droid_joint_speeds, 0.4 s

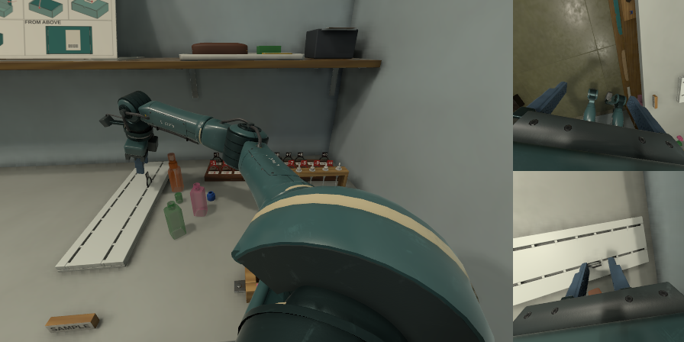R joints 88 53 -74 57 -108 80 -28, 627 -498 92, 38 -14 -92, 45 -83 32, 35. L joints 129 25 -114 69 124 -98 39, 520 169 247, 0 0 -100, 0 -100 0, 110. Torso joints 253. Base. Head -67 29. Camera 65 -83 407, 34 -80 -49, -92 -39 0

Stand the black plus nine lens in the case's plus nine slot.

[-0.08, 0.03, 0.00, 0.02, 0.00, -0.08, 0.01, 0.68, 0.00, 0.00, 0.00, 0.00, 0.00, 0.00, 0.00, 0.00, 0.000, 0.000, 0.000, 0.000, 0.00, 0.00]
